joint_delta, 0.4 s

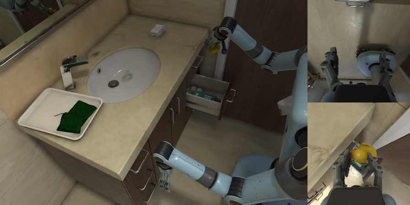R joints 34 36 112 12 -111 47, 543 -483 461, 38 -41 -82, -74 -67 0, 46. L joints 27 0 91 0 -115 0, 476 242 222, -12 0 -99, 0 -100 0, 104. Torso joints 236. Camera 281 602 1241, 36 -55 -76, -89 -46 -9

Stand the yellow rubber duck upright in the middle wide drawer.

R454469423482521649490 L500500500499500500500
